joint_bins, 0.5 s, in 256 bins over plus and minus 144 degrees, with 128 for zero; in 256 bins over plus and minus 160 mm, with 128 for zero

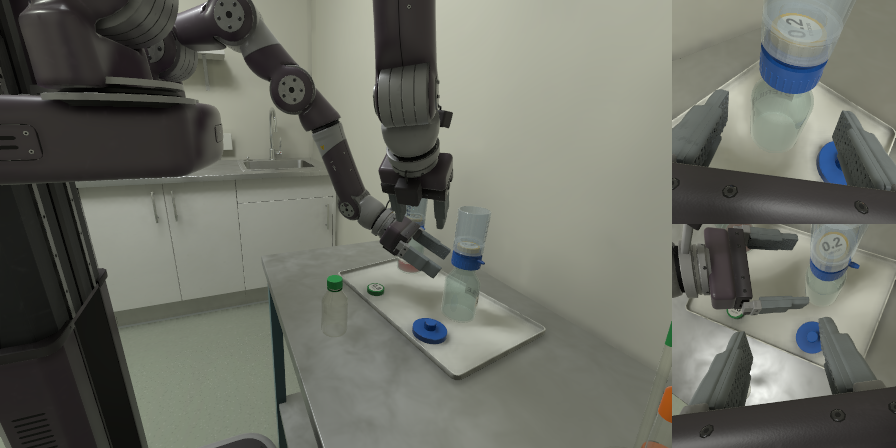R joints 11 26 42 104 120 32 11, 456 -161 250, 45 38 -80, 64 -77 -1, 58. L joints -20 71 55 31 141 46 15, 561 -96 119, 58 -68 -44, -76 -65 -1, 90. Torso joints 903. Base. Camera 144 -584 406, 33 88 -33, 94 -35 1

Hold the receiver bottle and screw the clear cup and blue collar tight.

128 128 128 128 128 128 128 158 126 151 109 117 126 121 134 244 128 128 128 128
